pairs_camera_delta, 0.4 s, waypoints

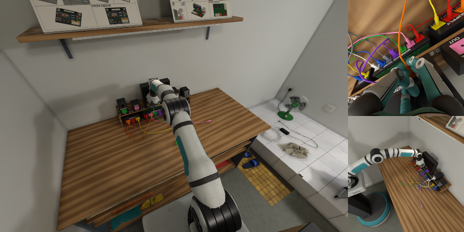R -166 -85 1090, -14 49 86, -41 -82 40, 24, tips 0 28 100, 14 -5 149, 14 12 148, -9 11 147, -6 -6 146. Base. Camera 835, 0 -73 -68

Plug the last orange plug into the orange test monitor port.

position x=+0 y=+1 z=-1 rotation rx=+0.1 ry=-0.1 rz=+0.1 grip=-14 thumb thumb_x=+0 thumb_y=-1 thumb_z=+0 index index_x=-13 index_y=+6 index_z=-7 middle middle_x=-9 middle_y=-1 middle_z=-4 ring ring_x=+10 ring_y=-1 ring_z=-5 little little_x=+10 little_y=+7 little_z=-7 | base forward=+0 left=+0 turn_left=+0.0
